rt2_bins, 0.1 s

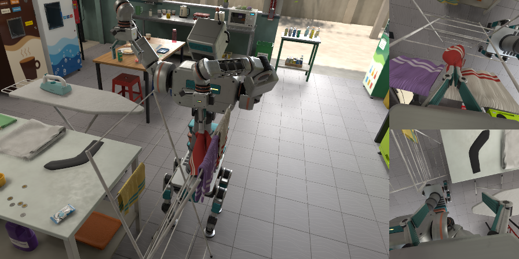R 308 -388 1419, 0 0 -100, 0 -100 0, 144. L 599 125 1277, 7 8 -99, -100 1 -7, 3. Camera 1616 352 1922, -82 -21 -53, -29 96 7

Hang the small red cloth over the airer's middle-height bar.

0 128 128 128 128 128 128 0 125 124 122 126 128 128 250
